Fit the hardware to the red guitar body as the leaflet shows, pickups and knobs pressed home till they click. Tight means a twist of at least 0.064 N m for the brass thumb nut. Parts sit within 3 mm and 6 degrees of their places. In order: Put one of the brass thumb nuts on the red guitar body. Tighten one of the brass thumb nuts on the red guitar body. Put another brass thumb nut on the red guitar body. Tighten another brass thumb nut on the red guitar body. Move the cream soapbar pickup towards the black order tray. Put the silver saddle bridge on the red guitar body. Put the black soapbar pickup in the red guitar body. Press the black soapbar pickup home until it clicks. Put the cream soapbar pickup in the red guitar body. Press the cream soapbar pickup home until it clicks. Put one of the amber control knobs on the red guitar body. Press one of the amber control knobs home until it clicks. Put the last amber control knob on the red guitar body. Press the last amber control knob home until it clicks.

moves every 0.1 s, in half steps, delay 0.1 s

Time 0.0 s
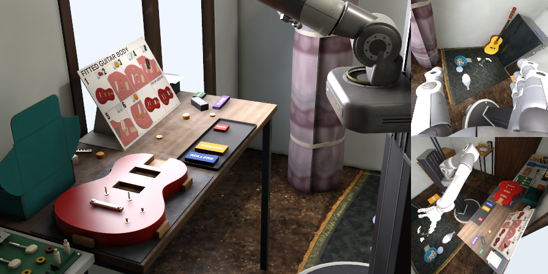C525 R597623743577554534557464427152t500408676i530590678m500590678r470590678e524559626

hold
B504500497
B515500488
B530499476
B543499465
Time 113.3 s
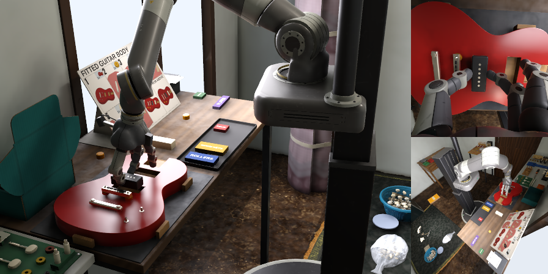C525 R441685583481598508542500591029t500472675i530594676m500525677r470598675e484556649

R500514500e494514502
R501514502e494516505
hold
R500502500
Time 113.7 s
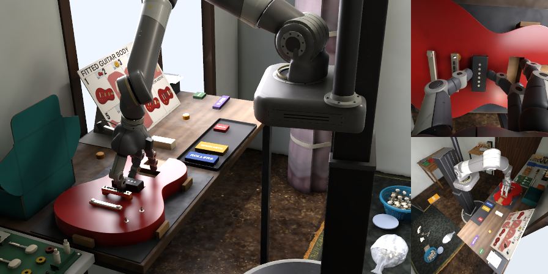C525 R441688583482598509542499591029t500472675i530594676m500525677r470598675e483559648

R500500500
hold
Rt500513496m500481494
Rt500504499m500494498
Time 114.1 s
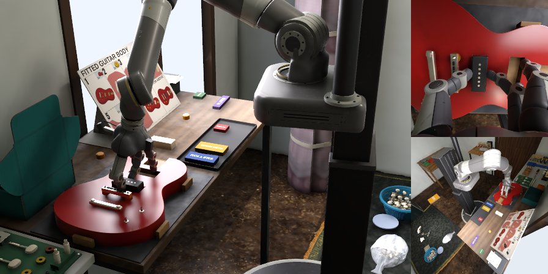C525 R441688583482598509542499591029t500472675i530594676m500525677r470598675e483559648

Rt500499500m500501500
Rt500498500m500502500
Rt500497500m500502500
Rt500497500m500502500
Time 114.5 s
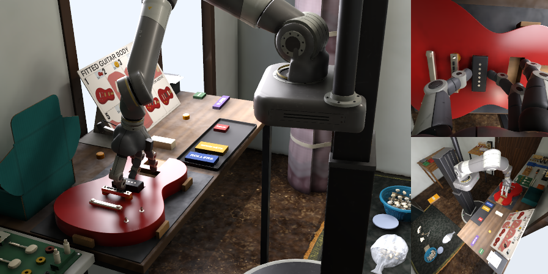C525 R441688583482598509542499591033t500471675i530594676m500527678r470598675e483559648

Ri500507497m500503500r500506497
Rt500498500i500515492m500503500r500515491
Rt500498500i500521488r500520487
Ri500519488r500518487
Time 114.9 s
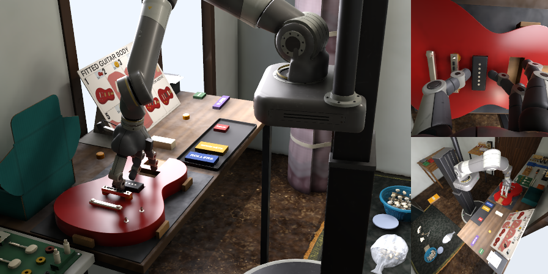C525 R441688583482598509542499591039t500468676i530601673m500530678r470604672e483559648

Ri500515489m500501500r500513490
Ri500509493
R500498500
R500486500i500503498r500501499
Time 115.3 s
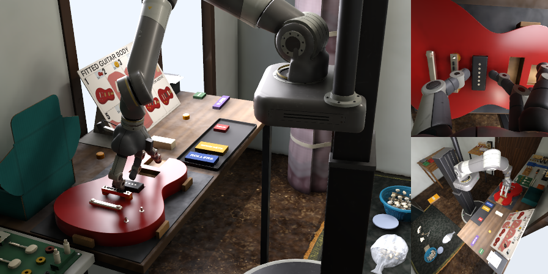C525 R441688583482598509542499591041t500467676i530621660m500531678r470623659e483559648

R502474503r500501499
R508476517
R513486530
R512498536
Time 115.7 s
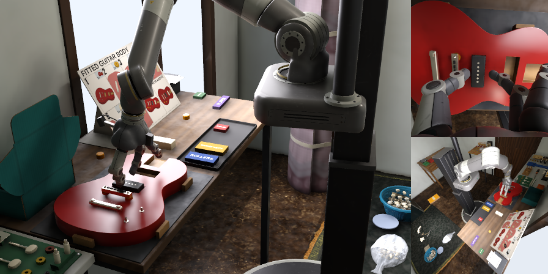C525 R442684585482598509542499591041t500467676i530625657m500531678r470624657e485555650

R511508532e512502526
R508516517i500500499e503512518
R504520505
R500520500i500501499
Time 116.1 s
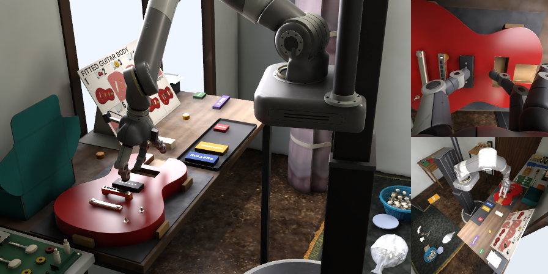C525 R444686591482598509542500591041t500467676i530624658m500531678r470624657e488555655

R501522502i500503497
R501526504i500503497
R501530504t500497502i500505496
Rt500496503
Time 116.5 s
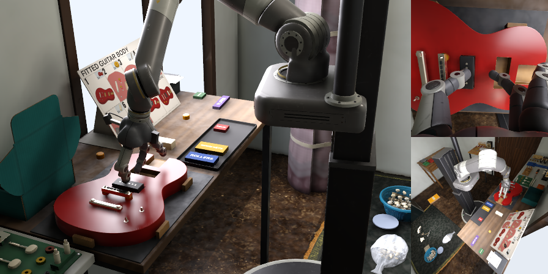C525 R444687590480598507542502591040t500468674i530621661m500531678r470624657e488556655

hold
Rt500494504i500503497
Rt500494504
Rt500491504m500503500
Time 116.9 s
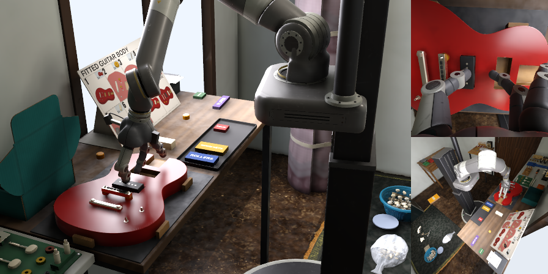C525 R444687590480598506542503591039t500469674i530623658m500531678r470624657e488557656

R501516504t500490504i500503497
R502506503t500489504
R501492502t500489503
R499476498t500490503e503482490
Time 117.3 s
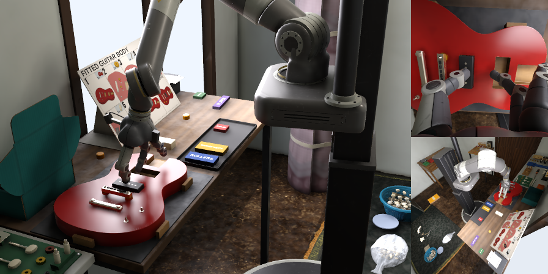C525 R444686591481598506542502591045t500466676i530622659m500534678r470624657e489556656

R498456497t500497500e512472493
R502448503t500504498e523462500
R508448521499500506500t500506498e540458517
R515456544497500512500e558456537
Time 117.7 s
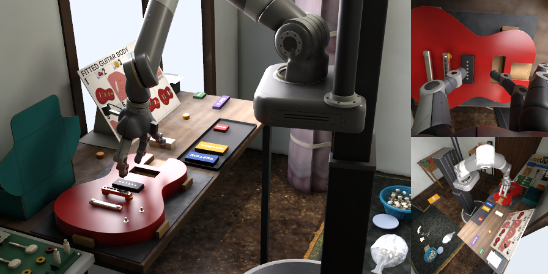C525 R444678591482598509542500591052t500459678i530622659m500534678r470624657e492550655

R523476570496498518500t500503499e572466556
R526496591496498521500e579480568
R526508598497498520500e579494575
R528512597498500517500e577504572
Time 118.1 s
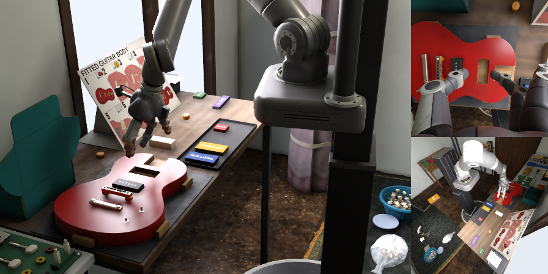C525 R448672605469595506540507591048t500463676i530622659m500534678r470624657e507543667

R528514597501500512500e575508563
R526512598504500509500e573508553
R523512598506502505500e569504541
R523512598508502501500e560500530
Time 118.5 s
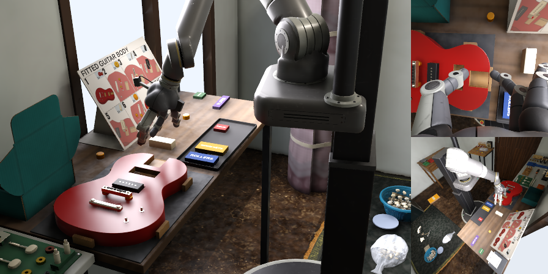C525 R454675627460591506539511591047t500464676i530622659m500534678r470624657e524544681

R523514598509502498500e557498522
R524514595509502498500e552498519
R524514592510502500500e548502517
R519516586510502500500e540508517
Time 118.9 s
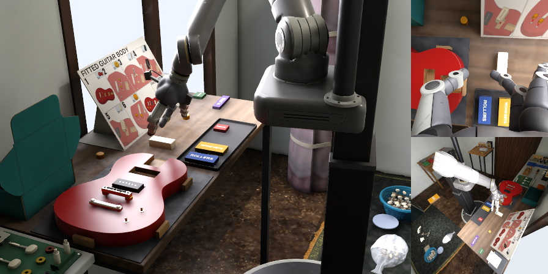C525 R460678648460591512540506592047t500464676i530622659m500534678r470624657e537544687

R512526566507502500500e523522520
R504534545504502499500e505532524
R498534521e494536522
R496528508
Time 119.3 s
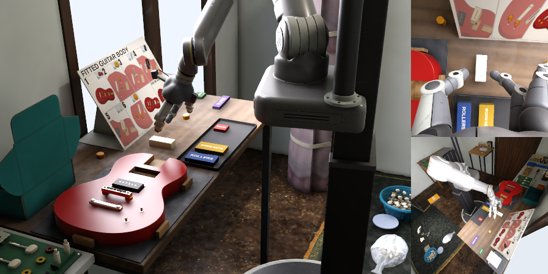C525 R462683663460590517541501591047t500464676i530622659m500534678r470624657e543548691

R496520501
R497512500
hold
hold
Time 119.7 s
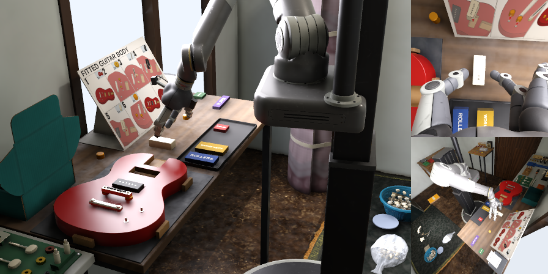C525 R462688664460590517541501591047t500464676i530622659m500534678r470624657e542553694

R500500500
hold
R498502501
R497516500502500499500
R496530501
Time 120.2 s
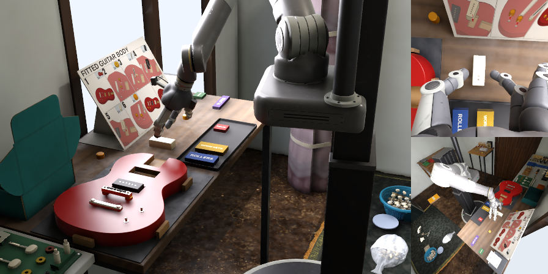C525 R461689665460590517541500591047t500464676i530622659m500534678r470624657e541553694

R494534502
R495530504e496538518
R496524501e496534515
R496518501e494522509
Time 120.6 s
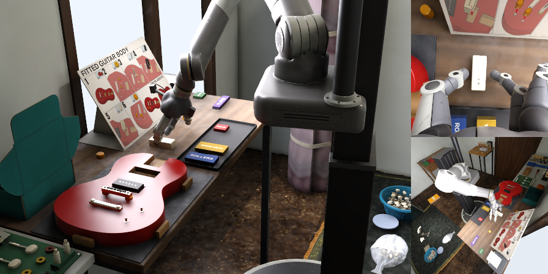C525 R460696665461590518541500591047t500464676i530622659m500534678r470624657e538561697

R498512501e495514504
R500508500e497510502
Re498504501
hold
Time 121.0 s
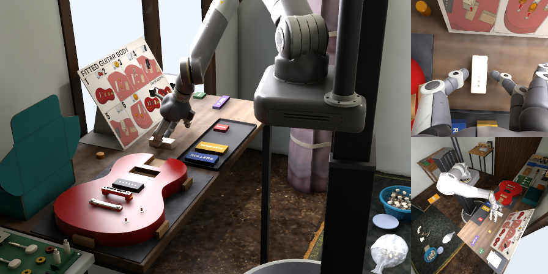C525 R460698665461590518541500591047t500464676i530622659m500534678r470624657e537564699

hold
R500500500t500505500i500503497m500495500
hold
Rt500505500
Rt500505500i500503497m500495500
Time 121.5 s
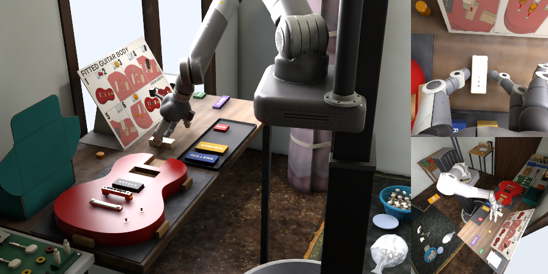C525 R460698665461590518541500591040t500467676i530622660m500530678r470624657e537564699

Rt500505500
Rt500505500m500496500
Rt500499500m500495500
Rt500506498i500502498m500491497r500498502
Rt500512496i500499501m500482494r500494505
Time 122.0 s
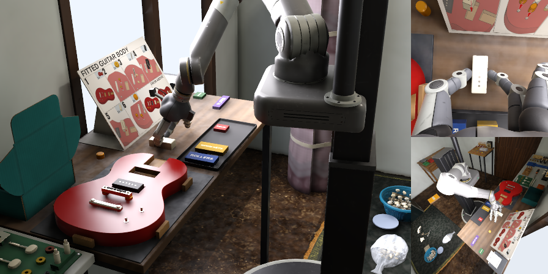C525 R460698665461590518541500591032t500471676i530621660m500526678r470624657e537564699

Rt500519494i500495504m500475490r500493506
Ri500493505r500492506
Rt500518494i500492506m500475490r500492506
Ri500492505m500474490r500492506
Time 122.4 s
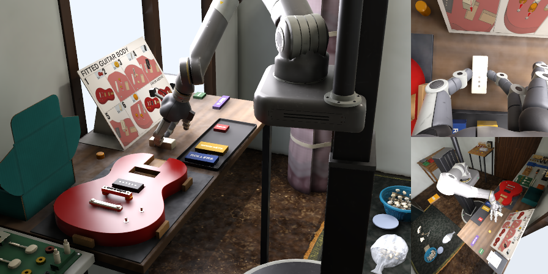C525 R460698665461590518541500591029t500473676i530614666m500525678r470616664e537564699

Ri500492505r500492505
R500496500i500493504r500492505
R503488500i500492504r500492505
R506478498i500493504r500492505
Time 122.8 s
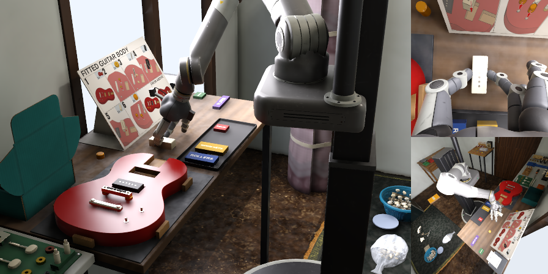C525 R460698665461590518541500591029t500473676i530605671m500525678r470606670e537564699

R508470497i500493503r500493504
R508464497i500494503r500496502
R506460495
R506470495
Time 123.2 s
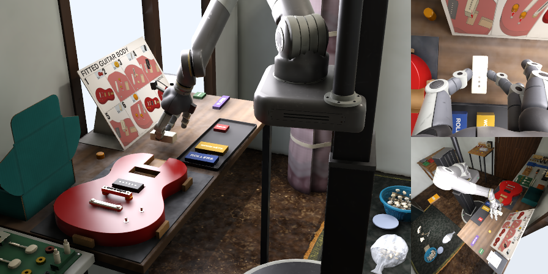C525 R461691665461590518541500591029t500473676i530597675m500525678r470599675e539557696

R503486498i500498501r500498500
hold
Ri500499500r500497501
hold
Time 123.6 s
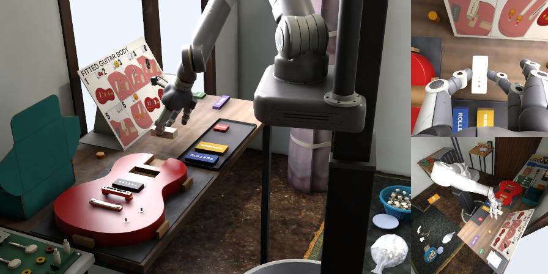C525 R462688664461590518541500591029t500473676i530594677m500525678r470597675e540552694

R502486493e508494497
R503466480
R500458457497500500500
R491464429494498499500
R482476413493498500500e459486476
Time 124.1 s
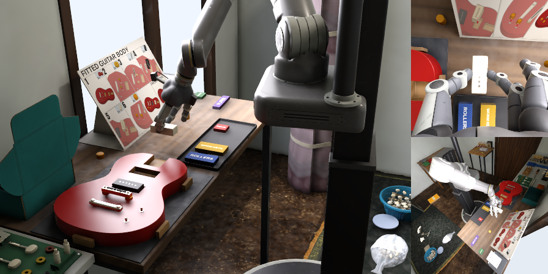C525 R462682659461590517541501591029t500473676i530594676m500525678r470595676e541547690

R479484406492498499500e447500480
R478488401492500499500e436502475
R477490400494500499500e432502469
R478490398e424502459
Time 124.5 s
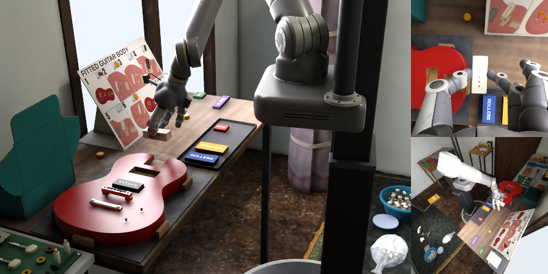C525 R458678639461591512541506591029t500473676i530594676m500525678r470595676e529545685

R480490400501500502500e417500447
R481492402504500502500e413500435
R483494405507500500500e414500422
R486504418507502500500e420508427
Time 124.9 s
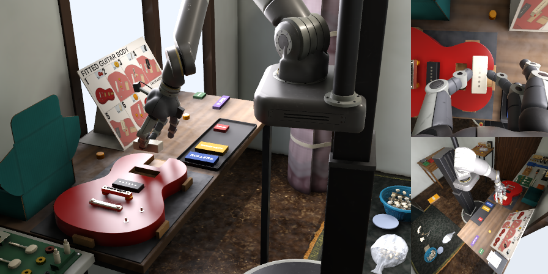C525 R453676617461591512541505591029t500473676i530594676m500525678r470595676e511545673

R491520442506502498500e432522443
R495530466e452530466
R497530490e473528488
R502524499e484522499
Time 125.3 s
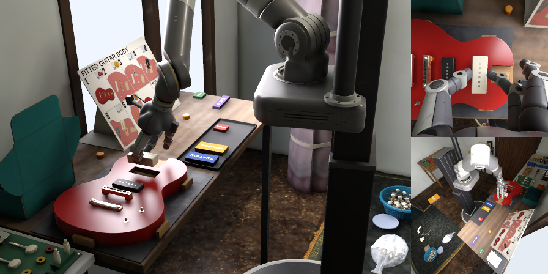C525 R451680603462591517542500591029t500473676i530594676m500525678r470595676e496549660

R501514502e492516499
R500508500e496510501
Re497506500
R500498500501500502500
